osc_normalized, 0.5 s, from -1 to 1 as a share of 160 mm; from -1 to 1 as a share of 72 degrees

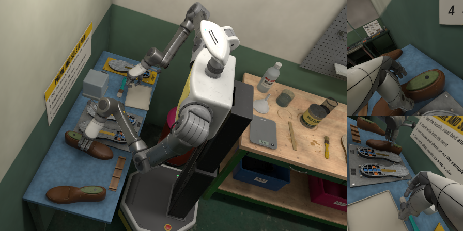R 394 -327 104, 0 0 -100, 76 64 0, 6, tips 17 34 122, 19 67 123, 7 47 80, -11 43 72. L 525 100 68, 21 -2 -98, -11 -99 0, 69, tips 12 -9 134, 25 -93 135, 6 -94 135, -11 -94 131. Base. Camera 231 931 1439, -6 -64 -76, -95 -18 24

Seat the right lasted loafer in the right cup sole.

[0.000, 0.000, 0.000, 0.000, 0.000, 0.000, 0.88, 0.000, 0.000, 0.000, 0.000, 0.000, 0.000, 0.000, 0.000, 0.000, 0.000, 0.000, 0.000, -0.002, 0.001, -0.215, 0.000, 0.000, 0.000, -0.18, 0.005, -0.033, 0.000, 0.000, 0.028, 0.000, 0.000, 0.034, 0.000, 0.000, 0.031, 0.000, 0.000, 0.000, 0.000]
